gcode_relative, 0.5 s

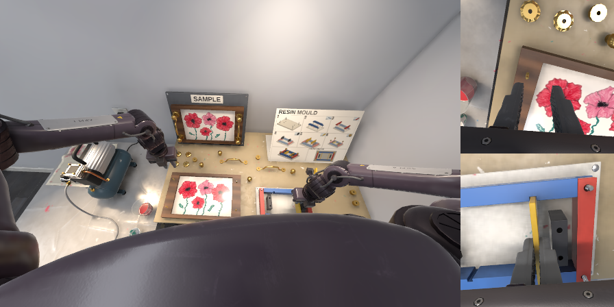R 259 -344 72, 0 0 -100, -17 -98 0, 5. L 482 230 144, 0 0 -100, 0 -100 0, 30. Base. Camera 123 -10 791, 51 -7 -86, -13 -99 0

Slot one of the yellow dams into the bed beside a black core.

T1 G91 G1 X0.1 Y0.8 Z-16.6 A0.0 B-0.2 C0.0 S14.8
